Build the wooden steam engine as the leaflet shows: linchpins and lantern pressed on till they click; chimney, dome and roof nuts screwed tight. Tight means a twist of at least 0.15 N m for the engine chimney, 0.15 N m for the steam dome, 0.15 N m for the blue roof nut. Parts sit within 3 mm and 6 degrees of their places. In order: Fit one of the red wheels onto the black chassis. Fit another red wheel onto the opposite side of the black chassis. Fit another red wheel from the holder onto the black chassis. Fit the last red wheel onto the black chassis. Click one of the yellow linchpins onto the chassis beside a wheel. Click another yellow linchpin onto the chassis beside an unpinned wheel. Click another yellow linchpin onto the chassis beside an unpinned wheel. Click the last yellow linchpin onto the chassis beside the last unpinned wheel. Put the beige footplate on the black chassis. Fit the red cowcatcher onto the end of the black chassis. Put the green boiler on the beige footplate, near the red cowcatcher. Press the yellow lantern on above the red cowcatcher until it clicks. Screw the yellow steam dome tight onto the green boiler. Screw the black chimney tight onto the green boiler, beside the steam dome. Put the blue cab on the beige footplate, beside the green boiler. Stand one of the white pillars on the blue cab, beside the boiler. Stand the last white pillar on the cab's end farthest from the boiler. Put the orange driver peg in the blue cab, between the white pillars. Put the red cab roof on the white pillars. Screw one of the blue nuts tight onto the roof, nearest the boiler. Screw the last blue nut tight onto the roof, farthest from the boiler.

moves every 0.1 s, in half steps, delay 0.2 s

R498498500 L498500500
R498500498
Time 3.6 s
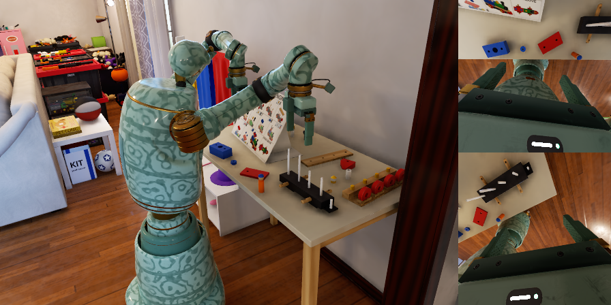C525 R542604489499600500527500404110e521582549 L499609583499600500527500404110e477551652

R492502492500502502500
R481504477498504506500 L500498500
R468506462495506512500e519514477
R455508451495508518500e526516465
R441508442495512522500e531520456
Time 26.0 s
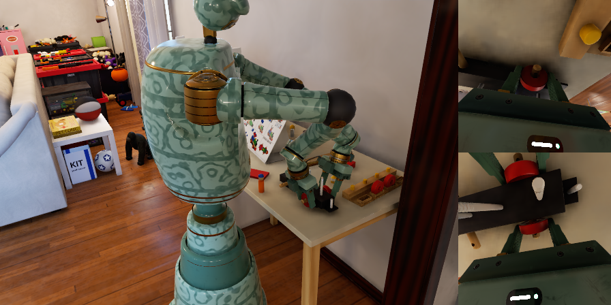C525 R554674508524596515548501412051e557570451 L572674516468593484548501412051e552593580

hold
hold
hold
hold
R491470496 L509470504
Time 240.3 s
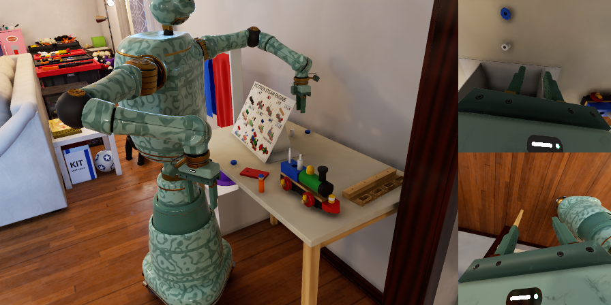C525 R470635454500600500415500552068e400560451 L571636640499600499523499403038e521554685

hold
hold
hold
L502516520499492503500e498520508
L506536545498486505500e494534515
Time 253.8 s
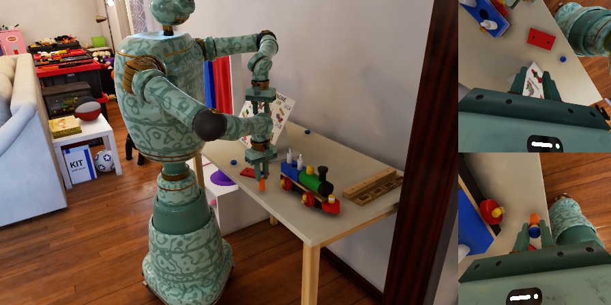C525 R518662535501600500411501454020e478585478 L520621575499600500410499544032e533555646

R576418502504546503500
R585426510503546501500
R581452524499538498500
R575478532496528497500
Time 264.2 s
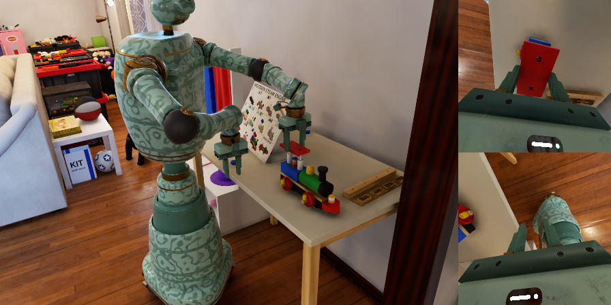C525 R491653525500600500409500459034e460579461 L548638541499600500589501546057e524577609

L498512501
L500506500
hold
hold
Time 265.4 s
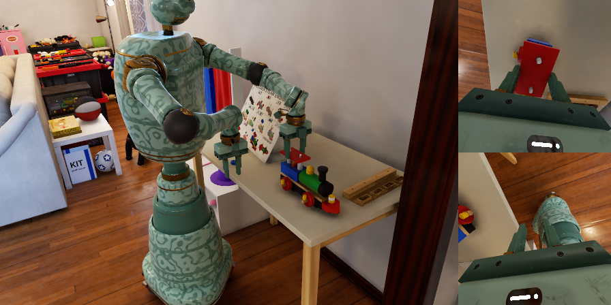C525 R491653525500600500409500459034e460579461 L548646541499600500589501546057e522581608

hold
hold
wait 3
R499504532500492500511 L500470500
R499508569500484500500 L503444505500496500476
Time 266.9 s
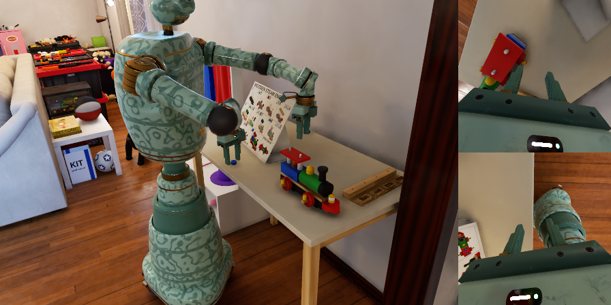C525 R490659567501600499429500430045e488588496 L560634561496600501554501584046e530574626

R499530590502478499500 L548526608500408504500
R498522563502484499500 L542526607499406503500
R499512532 L533526603499406503500
L525528600501404502500
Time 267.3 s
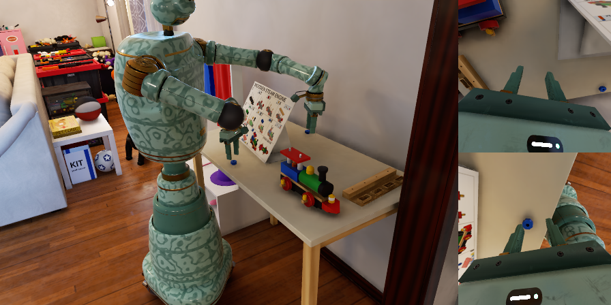C525 R490666592501600500445500416045e491594521 L572639586492600498487501599046e532574644

L520528596500404500500
L517528593500406500500e485498568
L512528594500406500500
L512528594500404500500
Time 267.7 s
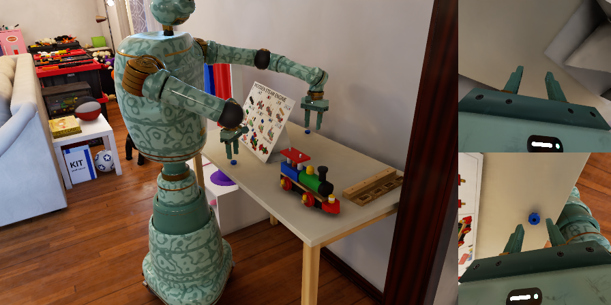C525 R490667596501600500448501415045e491595525 L579646608494600493423500564046e529576661

L512528594498404501500
L511530594498404501500
L510530593500406500500
L510530593499406498500e478498539
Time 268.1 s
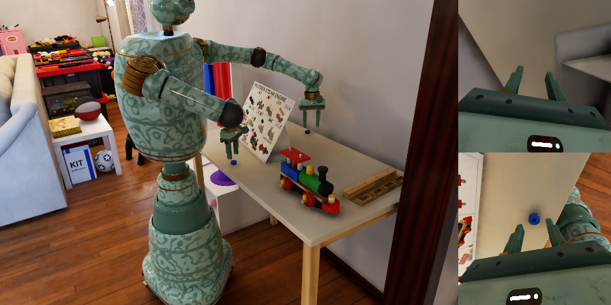C525 R490667596501600500448501415045e491595525 L582652629500600490400499496046e525576674

L510530593499404498500e480498534
L508534594499404498500e483504527
L508536594499406498500
L508532589499412498500
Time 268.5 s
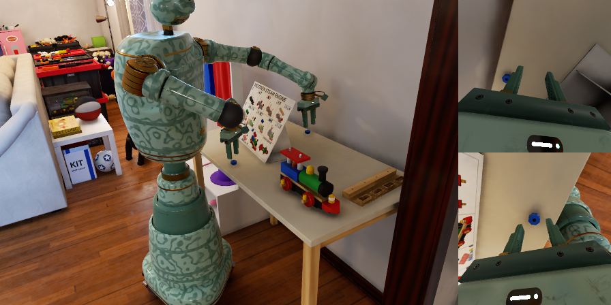C525 R490667596501600500448501415045e491595525 L584659650507599492429499429046e520576683

L505526572501430497500
L504518548501452497500
L504508523499476498500
hold
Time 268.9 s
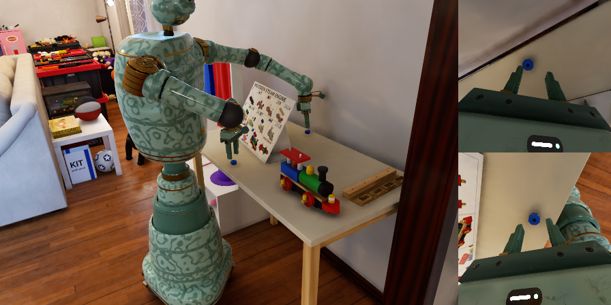C525 R490667596501600500448501415045e491595525 L586667669511599498487499401046e517579686

L499500498502500499500
hold
L498498501500500500500
hold
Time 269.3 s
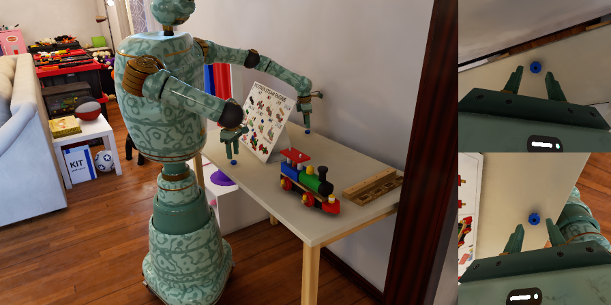C525 R490667596501600500448501415045e491595525 L587668672512599499498499400046e517579686

hold
R500514500 L499498498
R500528500
R500530500
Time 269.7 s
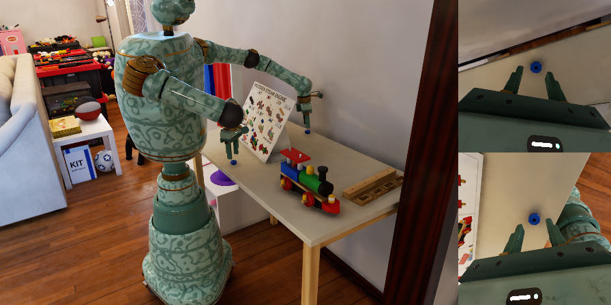C525 R490667596501600500448501415045e491595525 L586668672512599499498499400046e517579686

R500526500
R500524500
R498522501
R500512500
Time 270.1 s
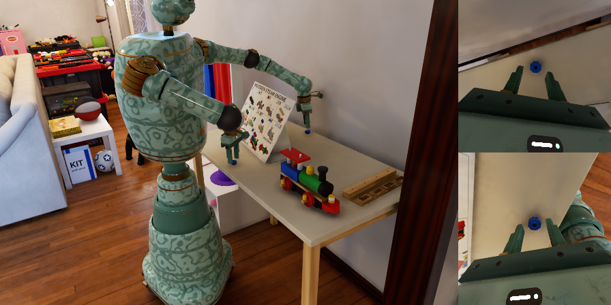C525 R490674596501600500448501415045e490598526 L586668672512599499498499400046e517579686

hold
hold
R498498501500500500460
R498498501500500500460
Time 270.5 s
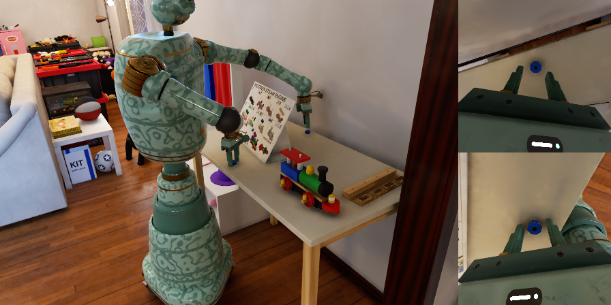C525 R490677596501600500448501415045e489600526 L586668672512599499498499400046e517579686

R500500500500500500472
R499500498
hold
hold
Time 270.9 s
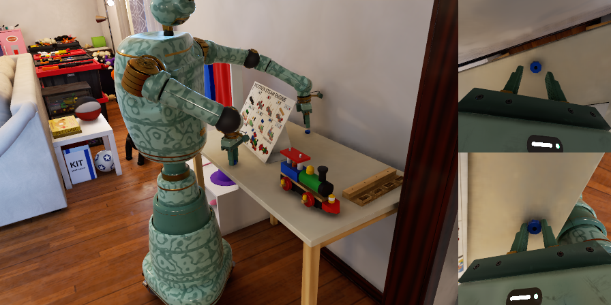C525 R490677596501600500448501415027e489600526 L586668672512599499498499400046e517579686

hold
R504470495 L499500498
R512438489 L498500496
R529422470e521454463
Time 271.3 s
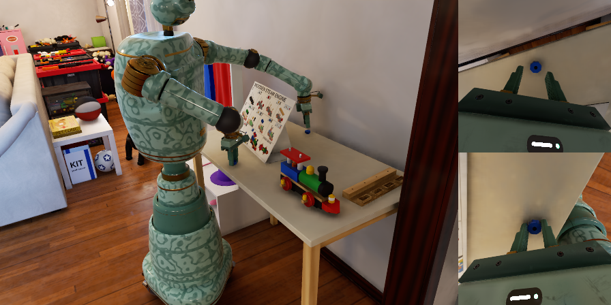C525 R490676596501600500448501415027e489600526 L586668672512599499498499400046e517579686

R546418450
R559424433
R572430424
R577434419
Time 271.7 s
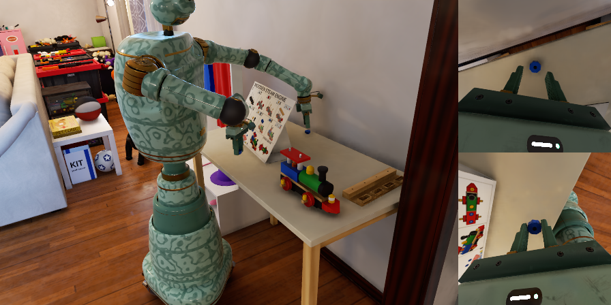C525 R498659587501600501448501415027e493590518 L586668672512599499498499400046e517579686

R578440417e497450436
R579444416498498501500e492456443
R581446415
R582452417
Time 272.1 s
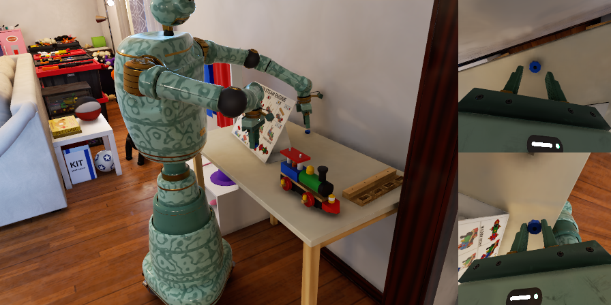C525 R515645569501600501448501414027e494577503 L586668672512599499498499400046e517579686

R584462416
R586476415
R586490419499502498500
R570502437
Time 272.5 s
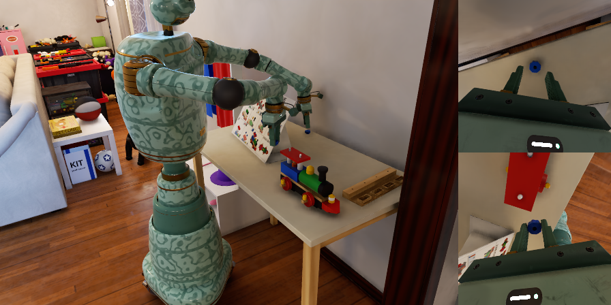C525 R534636551500600500449500414027e492568493 L586668672512599499498499400046e517579686

R548506458
R523506479
hold
hold
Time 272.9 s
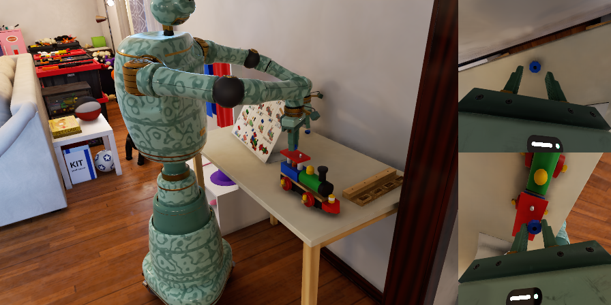C525 R547636538500600500448500414027e492566493 L586668672512599499498500400046e517579686

hold
hold
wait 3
R518500490
R532504480
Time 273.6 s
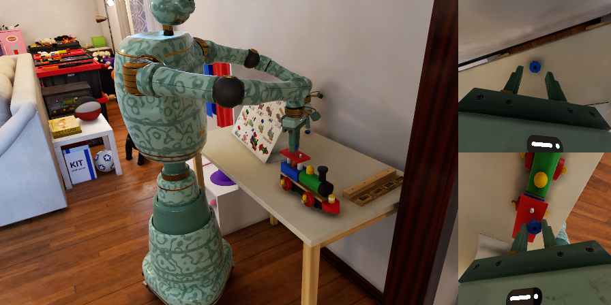C525 R548636538501600500448500414027e492567493 L586668672512599499498499400046e517579686

R525508484
R510510492
R502512499
R500514500
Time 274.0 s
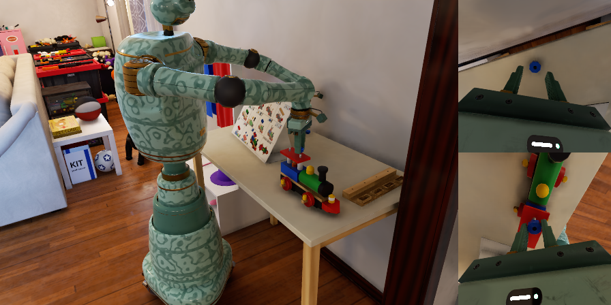C525 R552637535500600500448500414027e493567496 L586668672512599499498500400046e517579686

R500510500
hold
hold
R498502501500546500500e497514499
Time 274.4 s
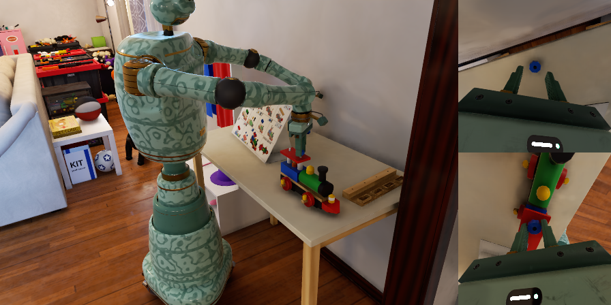C525 R553640535501600500448500414027e493569496 L586668672512599499498499400046e517579686

R498500501500594500500
R498500501500610500500
R498500501500610500500
R498500501500608500500
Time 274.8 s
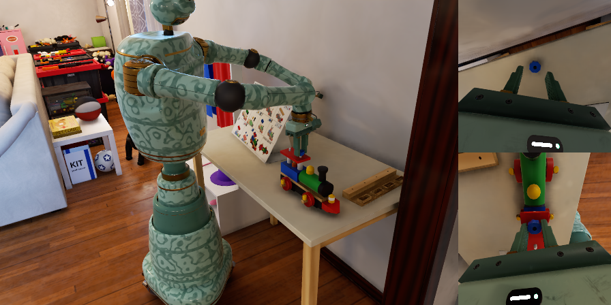C525 R553640535500600500416500446027e493571496 L586668672512599499498500400046e517579686

R499500503500608500500
R499500503500610500500e497522504
R499500503500610500500
R499500503500608500500
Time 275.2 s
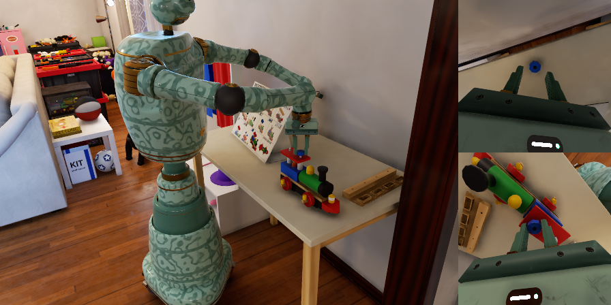C525 R553640535500600499404500527027e492573497 L586668672512599499498499400046e517579686

R499500503500608500500
R499500503500608500500
R501500502500608500500
R500500500500608500500
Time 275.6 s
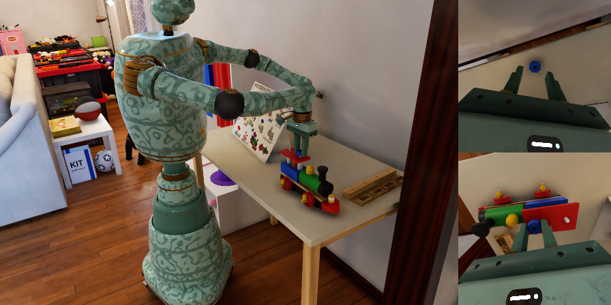C525 R553640535499600500456500590027e492577497 L586668672512599499498500400046e517579686

R500500500501610497500
R500500500499610498500e497510499
R501500502500608500500
R501500502500608500500e497500499
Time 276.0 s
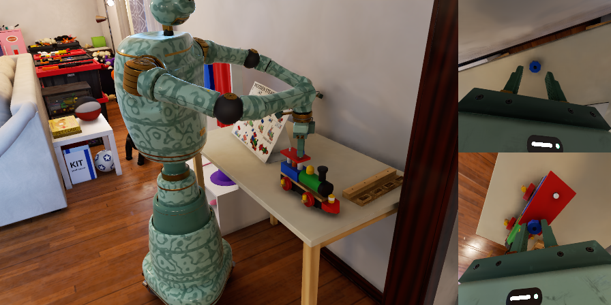C525 R553640535499600500538500593027e491581498 L586668672512599499498499400046e517579686

R500500500499610498500
R500500500502610499500e498498496
R500500500502608499500
R500500500500608500500e499502498
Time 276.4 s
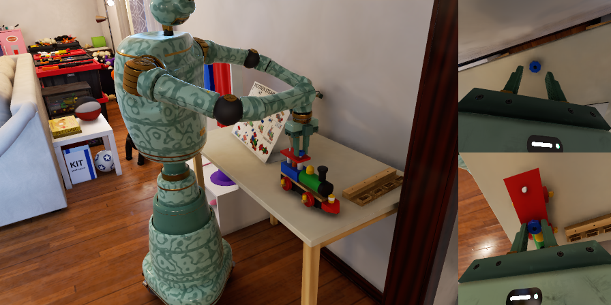C525 R553640535500600501594500534027e491582498 L586668672512599499498500400046e517579686

R500500500500610500500e500498496
R498500501500610500500
R498500501499600498500
R500500500499562498500
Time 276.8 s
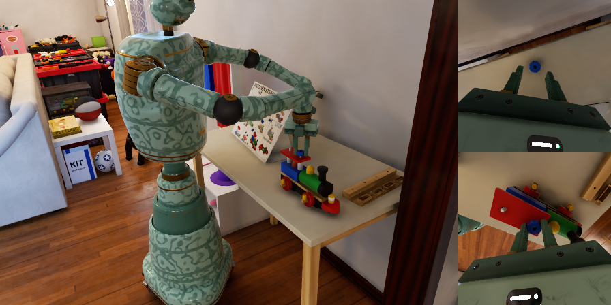C525 R553640535500600501588500453027e491581497 L586668672512599499498499400046e517579686

R500500500500522500510
hold
hold
hold
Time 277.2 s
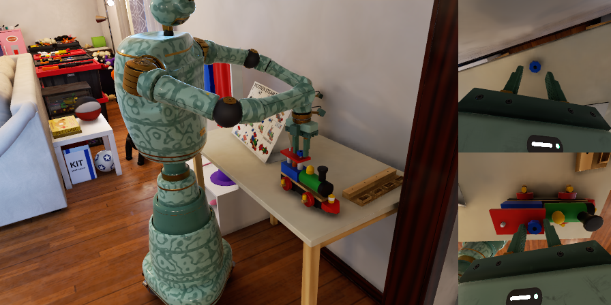C525 R553640535500600501563501423037e490583498 L586668672512599499498499400046e517579686

R497498499500492500500
R497498499500452500500
R500498500500410500500
R500498500500394500500
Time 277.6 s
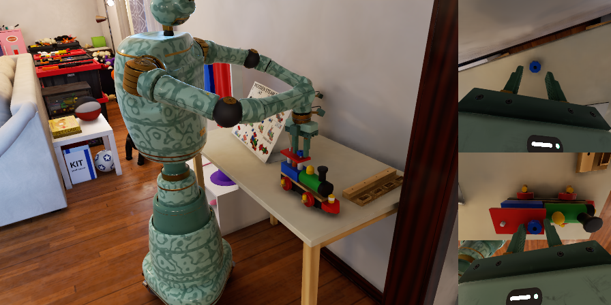C525 R553640535500600501569501428037e490583498 L586668672512599499498499400046e517579686

R500498500500390500500
R500498500500390500500
R500500500500390500500
R498500501500390500500
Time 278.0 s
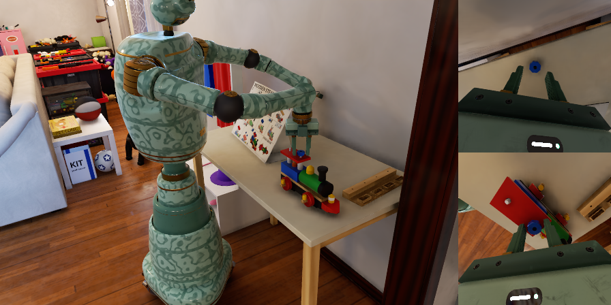C525 R553640535500600501600500501037e491579497 L586668672512599499498499400046e517579686

R498498501500390500500
R497498499500390500500
R500498500502390499500
R498500501500390500500
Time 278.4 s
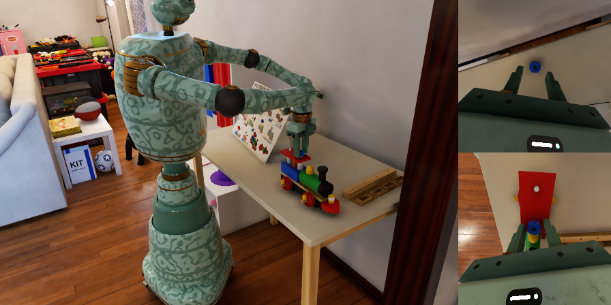C525 R553640535499600500565500576037e492575497 L586668672512599499498499400046e517579686

R498498501500390500500
R498498501500390500500
R499498498500390500500
R497500499502390499500
